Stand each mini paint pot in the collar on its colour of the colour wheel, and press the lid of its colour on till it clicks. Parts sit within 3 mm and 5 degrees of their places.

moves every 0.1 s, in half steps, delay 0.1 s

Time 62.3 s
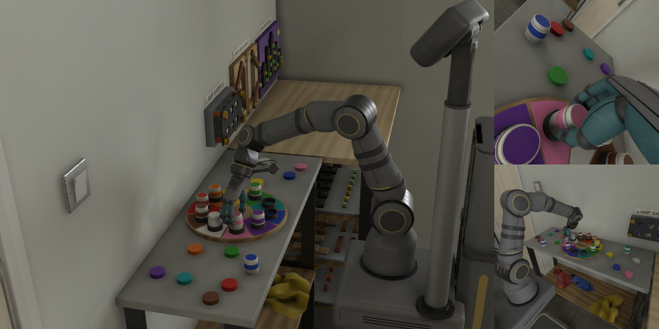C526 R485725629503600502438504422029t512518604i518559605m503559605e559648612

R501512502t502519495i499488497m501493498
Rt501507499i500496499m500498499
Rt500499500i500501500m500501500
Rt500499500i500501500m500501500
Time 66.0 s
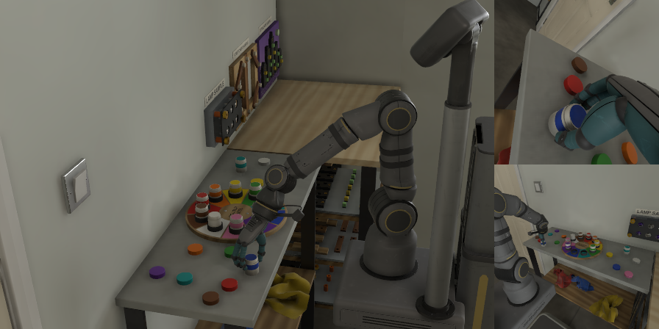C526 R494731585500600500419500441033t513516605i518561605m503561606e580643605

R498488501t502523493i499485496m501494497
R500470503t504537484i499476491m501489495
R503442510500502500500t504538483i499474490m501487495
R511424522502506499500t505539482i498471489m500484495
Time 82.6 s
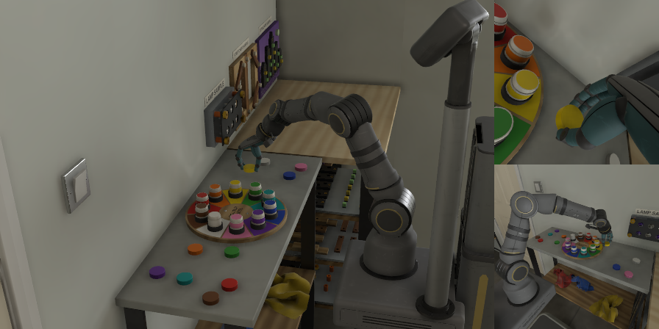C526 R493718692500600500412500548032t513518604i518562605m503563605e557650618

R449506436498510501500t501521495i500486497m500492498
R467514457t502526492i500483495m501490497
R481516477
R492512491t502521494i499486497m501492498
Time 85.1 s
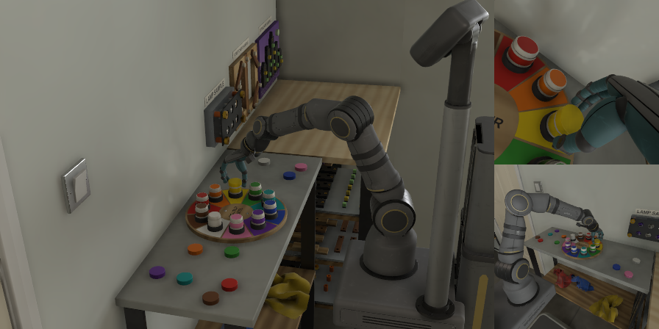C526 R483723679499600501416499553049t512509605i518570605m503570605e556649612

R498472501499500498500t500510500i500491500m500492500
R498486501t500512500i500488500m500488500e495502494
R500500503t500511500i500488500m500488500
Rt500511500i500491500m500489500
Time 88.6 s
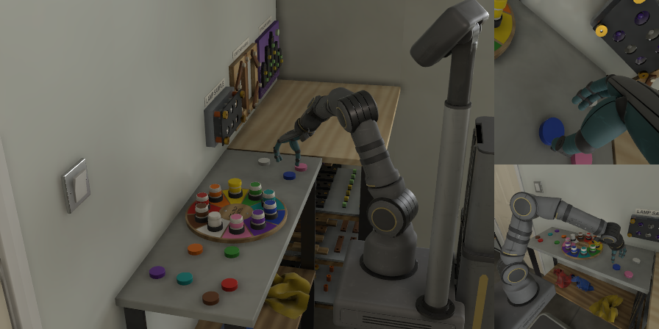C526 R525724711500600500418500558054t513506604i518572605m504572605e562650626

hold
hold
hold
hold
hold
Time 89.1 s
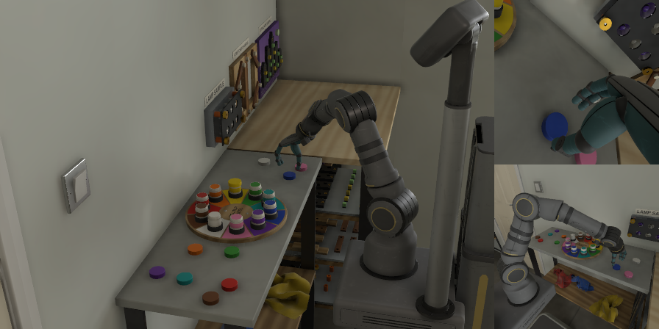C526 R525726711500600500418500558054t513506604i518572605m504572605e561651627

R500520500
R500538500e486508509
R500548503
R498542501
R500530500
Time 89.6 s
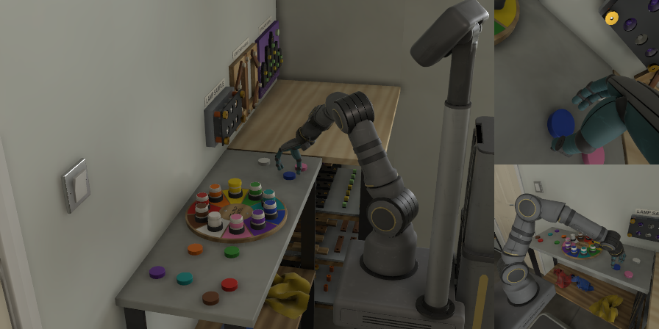C526 R525731711500600500419500558054t513506604i518572605m504572605e560652628

R500516500501500502500t500503500i500497500m500497500
Rt500509500i500491500m500492500
R500504500t500512500i500488500m500488500
Rt500512500i500489500m500488500
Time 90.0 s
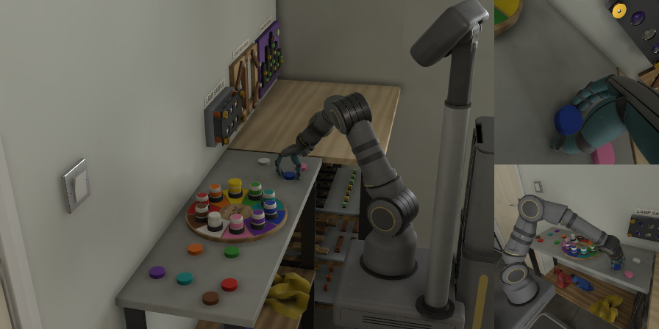C526 R525735711500600500419500558049t513509605i518569605m504570605e559653630

R500502500t501515498i500491499m500496499
R497488500t503531491i499483495m500493497
R497470500t505542482i499475490m500489495
R495444491500498500500t504539483
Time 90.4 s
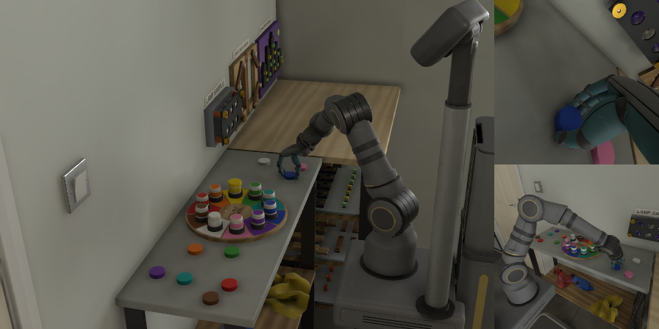C526 R526735711500600500419500558033t513516604i518561605m503562605e559652630

R492428475500496500500t504539482i499472489m501485495
R485426445500490500500t504537484i498473490
R477434415500484500500t504534486i497476492m501486496
R471452392500480500500t505528490i494481494m500489497
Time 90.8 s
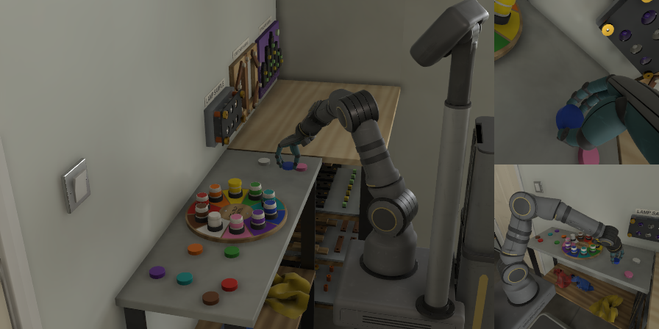C526 R524724707500600500417500556030t511518604i523559605m503562605e563649624

R466470380500478500500t504523493i497485496m500492498
R464486374499476498500t504518496i497488497m501493499
R464494372499476498500t503515497i498489498m501494499
R465500373499476498500t502513497i499490498
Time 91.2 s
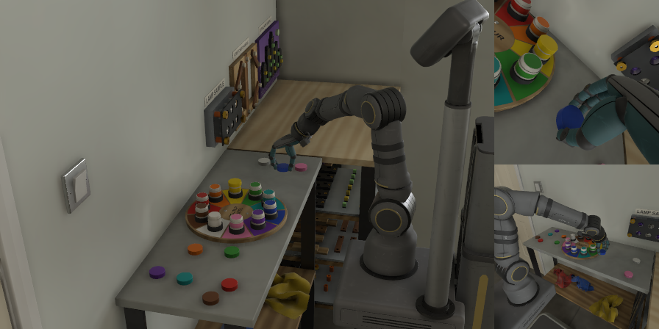C526 R519717687500600501411499545032t513517604i519561605m503562605e577643613

R465500373498476501500
R465502376498476501500t501519495i499486496m501493498
R467502382499476498500t502526493i498482495m501490497
R472506396499480498500t502529490i498480493m501489496
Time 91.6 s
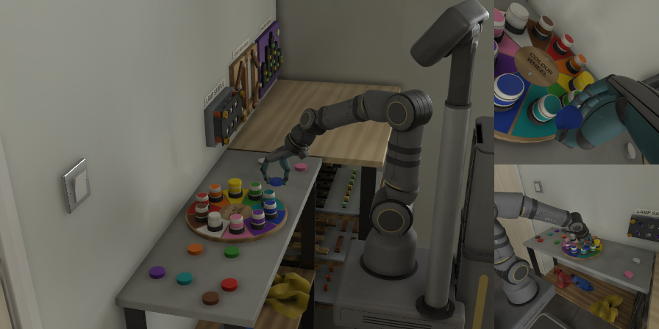C526 R513717665499600501405499532032t514517604i519561605m503562605e590643607

R477508418499484498500t502531489i498479493m501489496
R484514446498490501500
R490516469498494501500
Rt502530490i500480494
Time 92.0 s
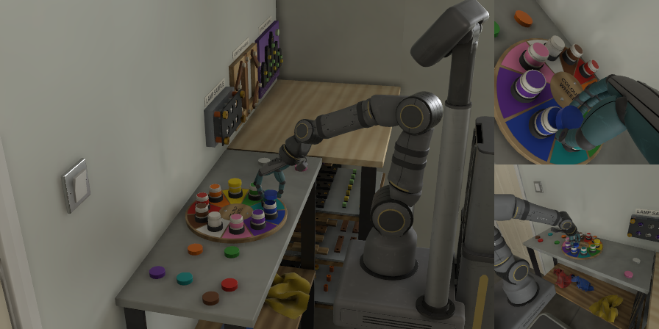C526 R508719649500600501402500521031t513517604i517560605m503561605e595644605

Rt502528490i500481494m501490497
Rt502527491i499483495m501491497
R500500500t501525493i498484496m501491498
Rt501523494m501492498
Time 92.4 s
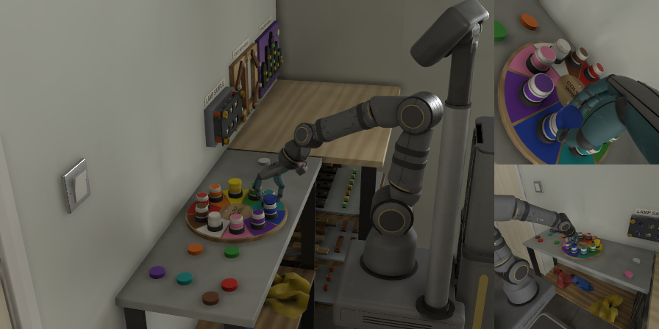C526 R508720647500600500402499520031t513517604i519560605m503561605e595644605

Rt501522494i499485496
R497504500502498499500t502521494
R497506500t502521495i499486497
R497510500i499485496
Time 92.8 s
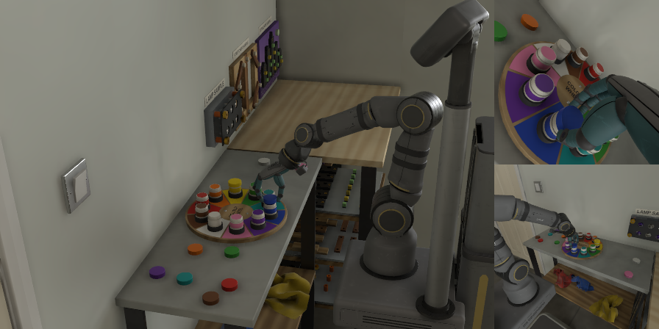C526 R508720647500600500402500520032t512517604i518560605m503562605e595644605

R498510501t502522494
R498512501
R498512501t501517496i499489497m501494498
Rt500506499i499496499m500498499
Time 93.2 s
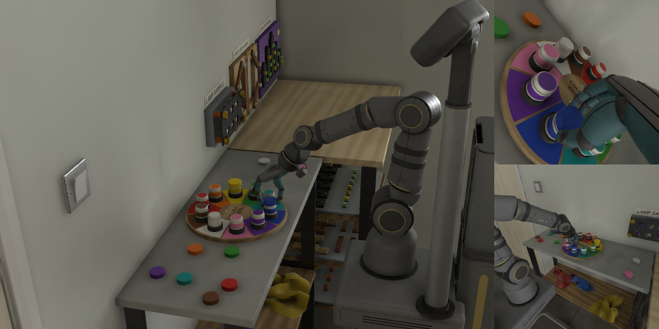C526 R508722647500600501402500519032t512517604i518560605m503562605e594643605

Rt500499500i500501500m500501500
R500500500t500499500i500501500m500501500
Rt500498500i500502500m500502500
Rt500498500i500502500m500503500
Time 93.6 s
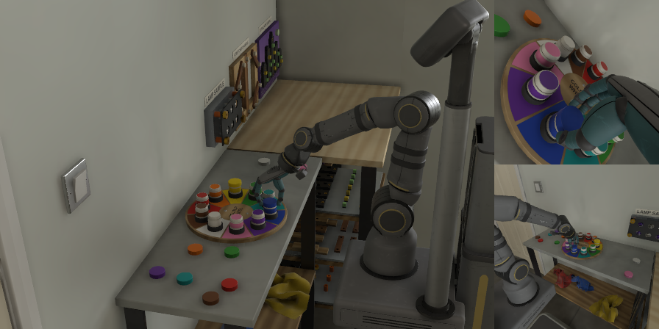C526 R508723647500600501402500520036t512514605i519562605m502563605e594643605

Rt500495500i500506500m500506500
Rt500494500i500507500m501507500
Rt501496500i499506500m501504500
Ri499503500
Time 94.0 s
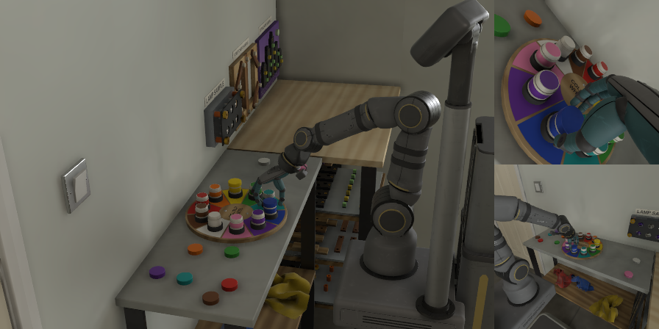C526 R508723647500600501402500520047t512510605i519568605m503569605e594643605

R498498501
R498482501
R500468503t500504500i500497500m500497500
R500472503t500509500i500492500m500492500
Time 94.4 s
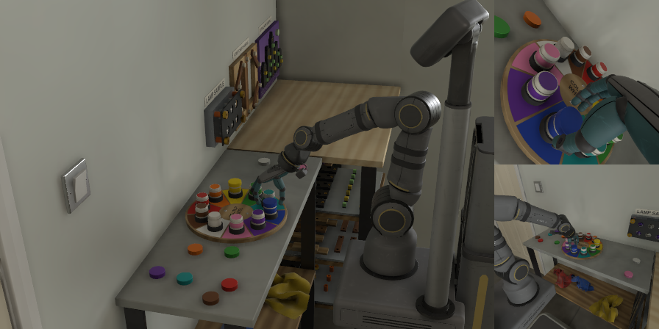C526 R508721647500600501402500519048t513509605i518570605m503570605e594643605

R500486503t500512500i500488500m500488500
R500500503497500500500t500512500i500488500m500488500
Rt500511500i500489500m500489500
R498504501t500503500i500494500m500495500
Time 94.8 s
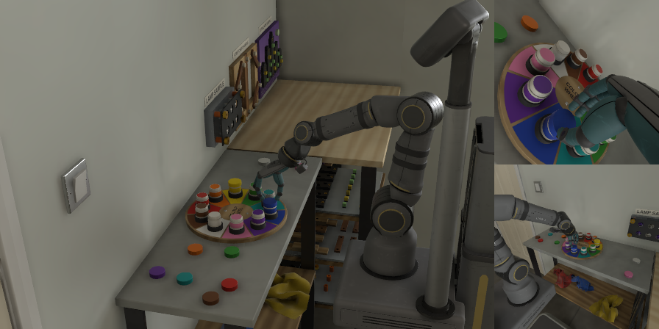C526 R508719647500600500402500520024t513521605i518558606m503558605e595644604

R500504500t500504500i500496500m500496500
R500506500t500502499i500497499
R500508500t501511497i500492498m500496499
R498514501t500502499i500498499m500499499
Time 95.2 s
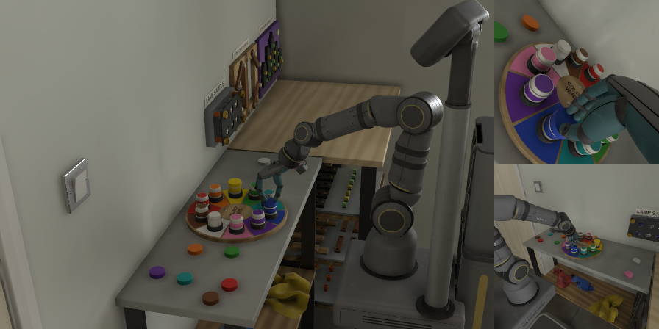C526 R508720647500600500402500520014t513526604i518552605m503552605e595644605

R498520501t500507498i500496499m500498499
R500526500t500507498i500496498m500498499
R501532502t500508498m500498500
R500532500m500498500
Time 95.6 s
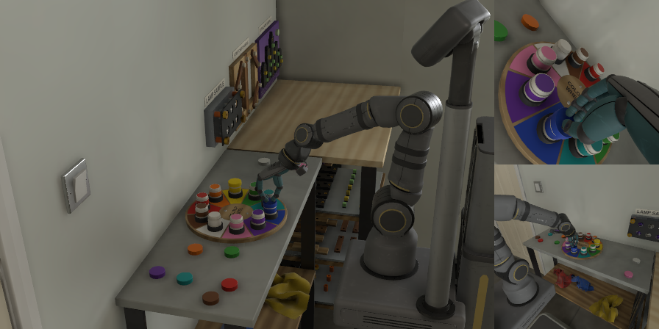C526 R508721647499600500402499520004t514532602i518546603m503550604e594643605

hold
hold
R497510500
R496492498t499501500i500503501m500501501
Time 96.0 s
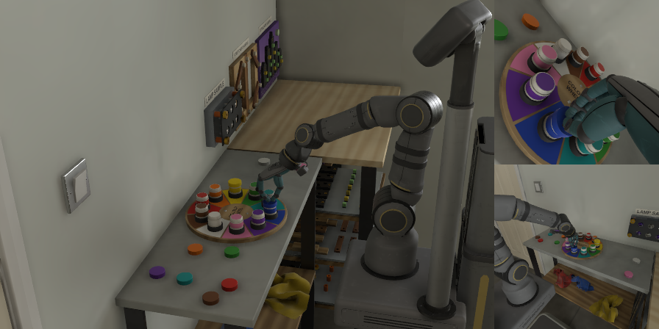C526 R508721647499600500402499520001t514533602i518544602m503549603e594643605

R489478486500496500500t499491502i500511503m500508502
R480468470500494500500t499478503i500521503m500517502
R465470446500486500500t499474503i500524502m500518502
R450480424500480500500t500480501m500516500
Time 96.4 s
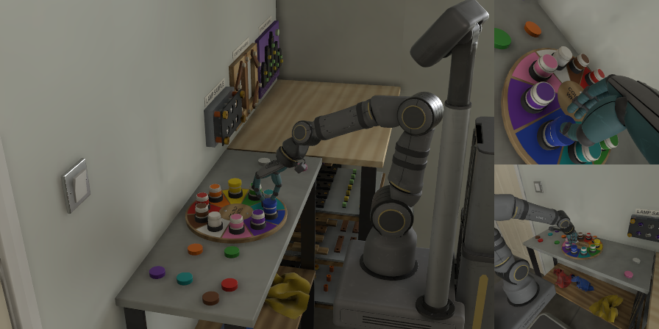C526 R506717644500600500401500517025t513522604i518558605m503559605e595644604

R439490408500476500500
R436496400500474500500
R433500397500474500500
R433506397498474501500i500501500
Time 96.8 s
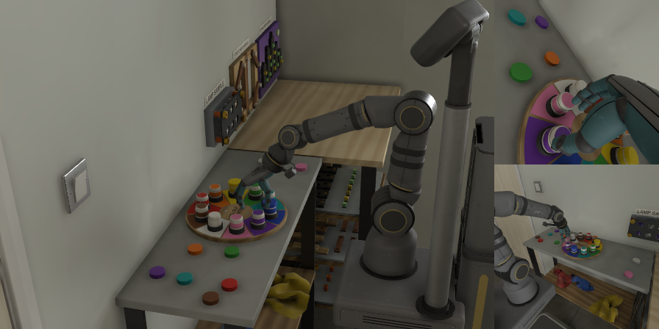C526 R496715628501600500400501503052t513507605i518571606m503572605e592643605

R436516400498474501500
R442528408498476501500
R453542427500482500500
R466548450500488500500
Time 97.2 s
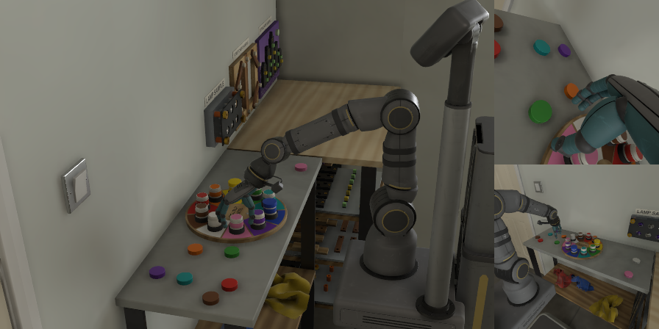C526 R485719610501600500401501488053t513506604i518572606m503572605e583642605

R481544474498492501500
R491532489
R499518498
hold
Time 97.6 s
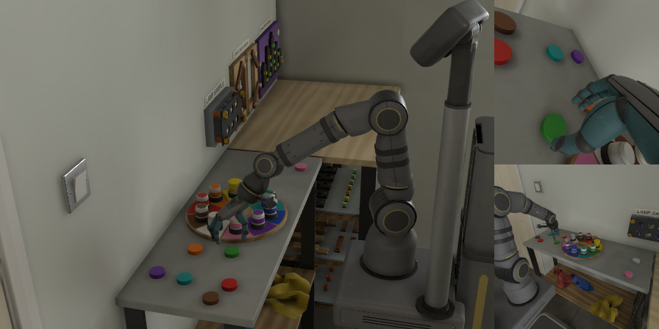C526 R481726605500600500401500483053t513506604i518572606m503572605e576643605

hold
R500500503
hold
R500504503
R500520503
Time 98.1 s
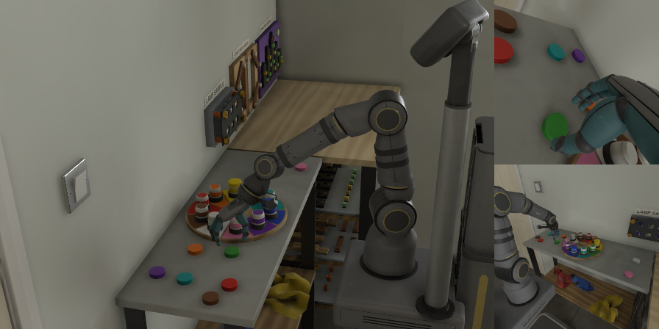C526 R482726605500600500401500483053t513506604i518572606m503572605e576643605

R500536503500502500500
R498544501
R498542501
R498530501
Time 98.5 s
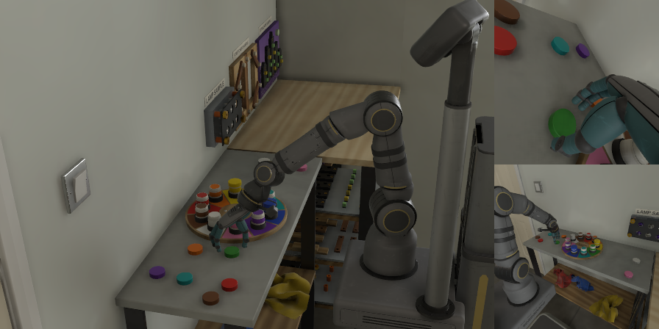C526 R482732605500600500401500484053t513506604i518572606m503572605e573643605

R500516503t500503500i500498500m500497500
Rt500509500i500492500m500492500
R500504500t500512500i500489500m500488500
R500504500t500512500i500488500m500489500
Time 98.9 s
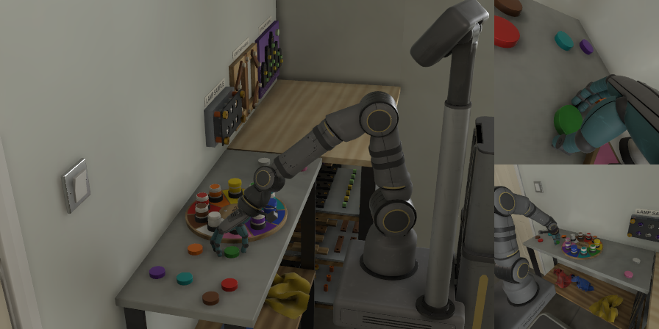C526 R481735606500600500401500484045t513511605i518569606m503568605e571644605

R500502500t500507499i500496499m500498499
R501490502t502523494i499487497m500494498
R501474502t503537486i499478493m500489496
R502448509500498500500t504538484i499475492m501486496
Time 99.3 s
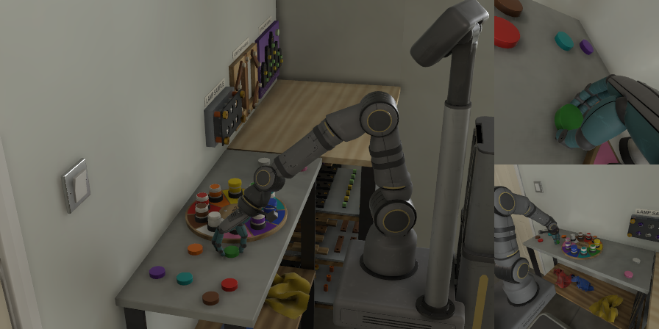C526 R482734606500600500401500484033t513518604i518563605m503562605e571644605

R505432522t504538483i499472491m501483495
R510426549500494500500
R517432577500492500500t503537484i499473491m501484495
R522448599500490500500t503534486i500477492m501486495
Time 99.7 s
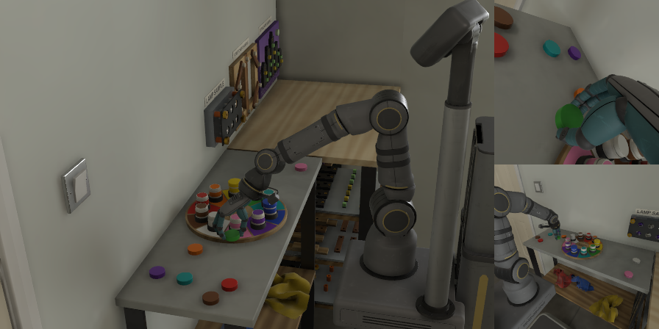C526 R483723611500600500402500481031t514518604i517562605m503561605e577643606

R526466610500488500500t502529490i500481495m501490497
R527484618500488500500t501524492i500485496m501492497
R528494619502486499500t500520494i499488497m501493498
R528498619502486499500t500517496i499489498m501494499
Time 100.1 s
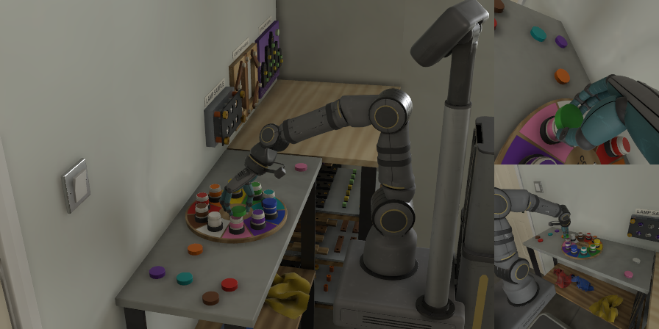C526 R487717630500600500403500475032t513518604i518562605m503562605e579643607

R528500619500486500500t500516496i499489498m501493498
R527500620500488500500t501522494i499485497m501490497
R527502620500488500500t502526492i499483496m501489497
R526502616502488499500t502529490i499481495m500488496
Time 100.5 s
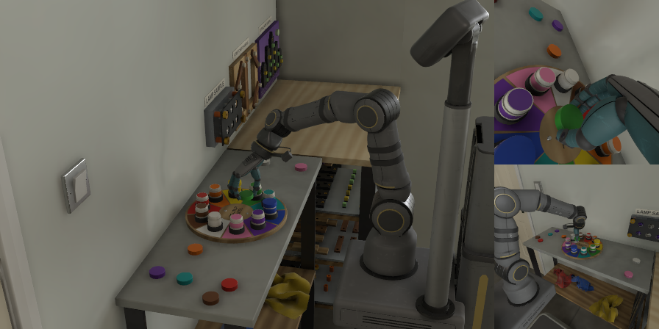C526 R492717651500600500406500467032t513517604i518562605m503562605e571644611

R526504610500488500500t502531489i499481494
R522506596500490500500
R521510579500492500500
R512514552t503529490i499482495
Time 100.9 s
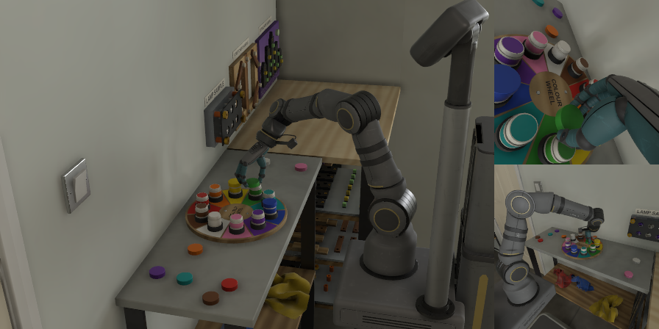C526 R497718669500600500408500460031t512517604i518562605m502561605e562648619

R507514531
R502510512t503528491i499483496m501489497
Rt503527492i500484496m501490497
R500502500t502526492
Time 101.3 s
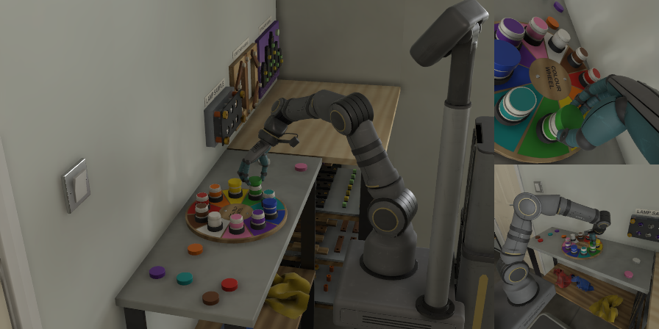C526 R498720675500600500409500459032t512517604i517562605m502561605e558651624

Rt502525492i500484496
Rt502525493i499485496
Rt502524493
R498502501500498500500
R498506501
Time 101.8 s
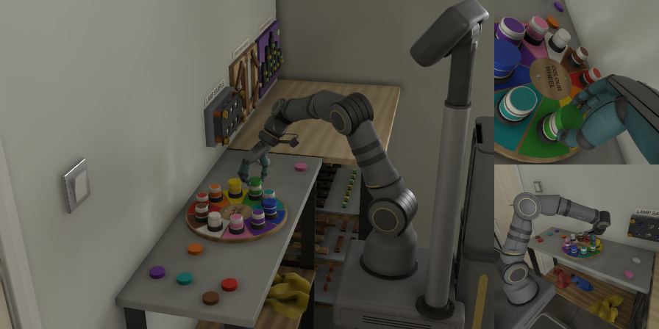C526 R498720675500600500409500459032t513517604i518562605m503561605e558651624

R498510501
R501512502
R501514502
R501512502t501519495i499489497m501493498
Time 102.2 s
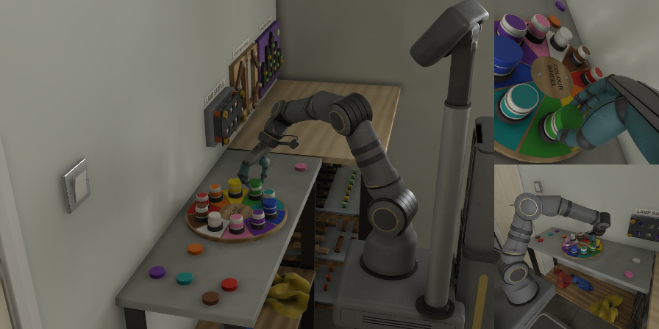C526 R498722675500600500409500458032t513517604i518562605m503561605e558651624

R500508500t500507499i500496499m500497499
R500502500t500499500i500501500m500501500
Rt500499500i500501500m500501500
Rt500499500i500502500m500502500
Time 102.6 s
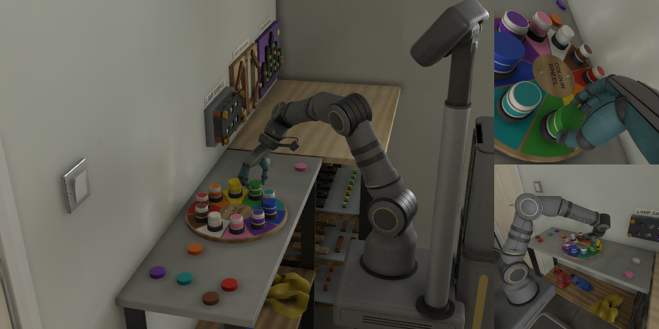C526 R498723675500600500409500458035t512515604i519563605m502563605e557651624

Rt500498500i500502500m500502500
Rt500494500i500506500m500506500
Rt500493500i500507500m500507500
Rt500495500i499504500m501505500
Rm501502500
R498496501
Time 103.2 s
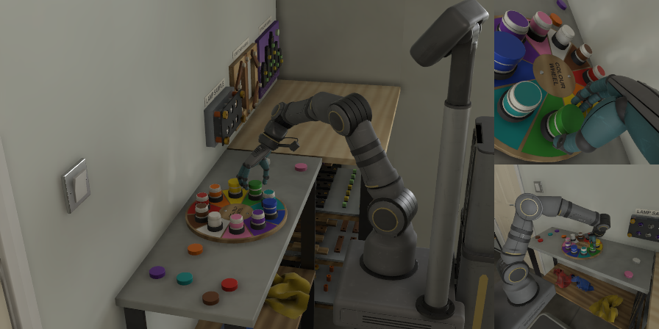C526 R498723675500600500409500458048t512509604i518570605m503570605e557651625

R498480501t501500500
R500466500t500504500i500497500m500497500
R500470500t500510500i500491500m500492500
R500486500t500512500i500488500m500488500
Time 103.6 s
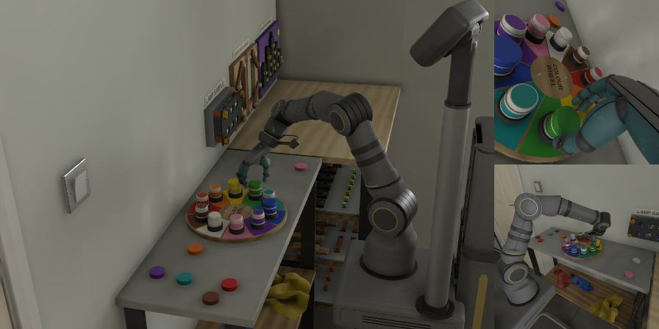C526 R498721675500600500409500458048t513509604i518569605m503569605e558651624

R499500498t500511500i500488500m500488500
Rt500511500i500490500m500489500
R500504500t501509498i500494499m500497499
R500504500t501500500i500499500m500499500
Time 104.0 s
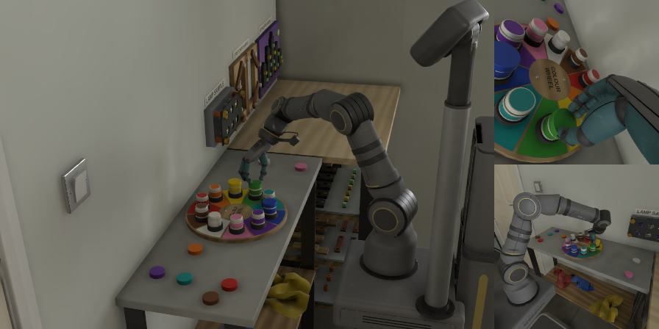C526 R498719675500600500409500458022t513522605i518556605m503556605e559650624

R500506500t500502500i500498500m500498500
R500508500t501511497i500492498m500495499
R498514501t499500500i500499500m500499500e490504498
R498522501t500503500i500498500m500499500
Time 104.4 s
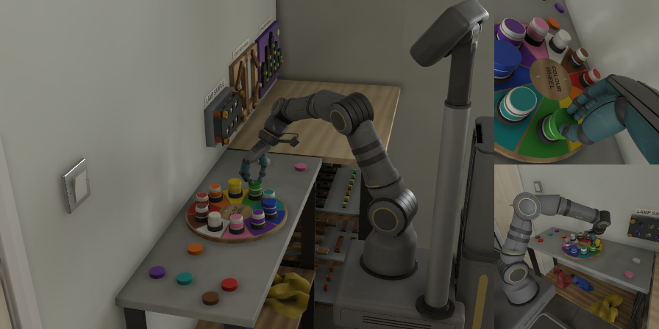C526 R498720675500600500409500458013t513526604i518552605m503553605e558651624

R498530501t500507498i500496499m500498499
R500536500t501514495i500492497m500496499
R498538501t501513495
Rt501509497i499495499
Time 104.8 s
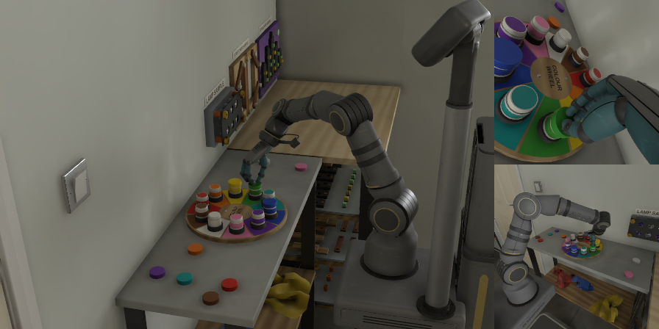C526 R499721675499600501409500458005t514531603i518547604m503550604e557651624

Rt500504500i499500501m500500501
Rt500503500i500501501
Rt500501500i500502501
R494530499t500500501i500503502m500502502
R496512498t500497502i500506502m500504502
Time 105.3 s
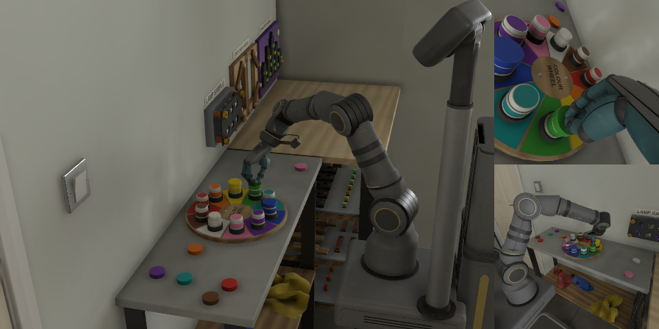C526 R499721675499600501409500458000t513535601i517543602m504547602e557651624

R496490498t499492503i500510503m500507503
R493478482t499483503i500518503m500514502
R491468464t499476503i500523502m500520502
R484472433t500477502i500522501m500519501
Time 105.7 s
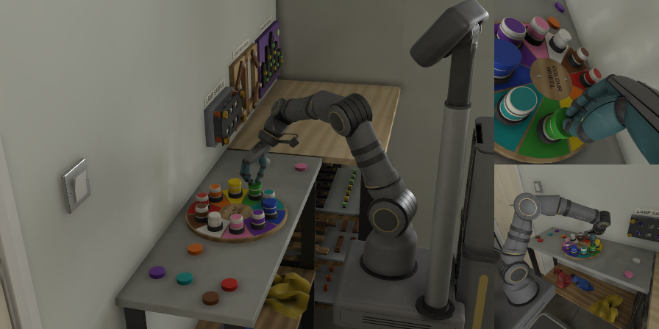C526 R498720674500600500409500458011t513529603i517551604m504553605e558651623

R476480408t500485500i500514500m500514500
R472490388m500507500
R470494379
R471498376
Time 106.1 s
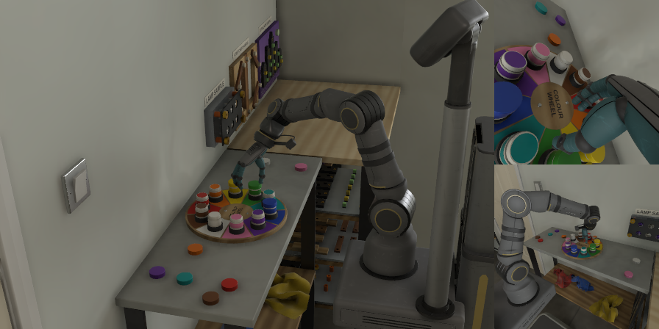C526 R495716660500600500409500458051t513508604i517572605m504572605e565646616

R469500375
R469500375
R469500375
R471500376
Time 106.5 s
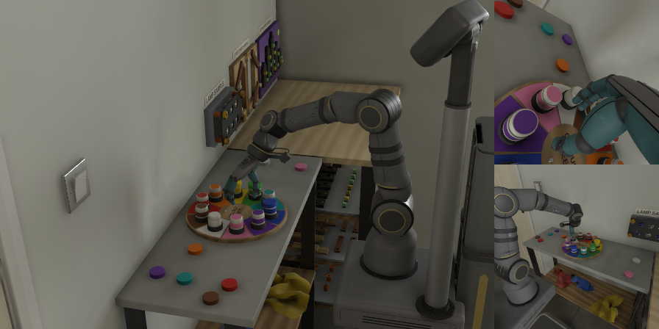C526 R489715638500600500409500458053t513507604i517573605m504572605e573644610

R471500376
R469500375
R469500375
R468500376
